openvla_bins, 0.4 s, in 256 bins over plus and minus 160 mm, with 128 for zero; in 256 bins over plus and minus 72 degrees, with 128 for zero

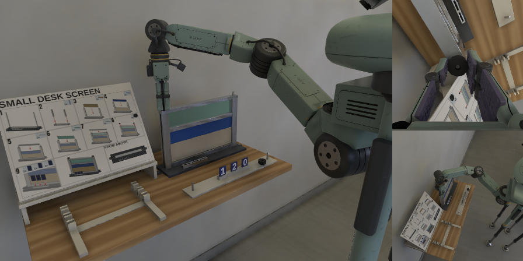R -117 -96 985, 3 94 34, 15 33 -93, 29. Base. Camera 1310, -3 -94 -34

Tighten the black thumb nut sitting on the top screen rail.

128 128 128 128 128 128 86 128 128 128
